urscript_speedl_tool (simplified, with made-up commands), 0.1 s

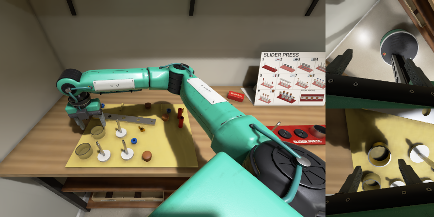R -298 440 388, 0 100 0, 98 0 21, 75. L -459 198 -61, 0 100 0, 80 0 61, 110. Base. Head -37 42. Camera 526, 0 67 75, 100 0 0

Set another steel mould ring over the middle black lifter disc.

right: speedl(in_tool([-0.002, -0.010, 0.042, 0.00, 0.00, 0.00]), a=5)
right: rq_move(80)
left: speedl(in_tool([0.000, 0.000, 0.000, 0.00, 0.00, 0.00]), a=5)
left: rq_move(0)
set_base([0.000, 0.000, 0.00])
set_head([0.00, 0.00])
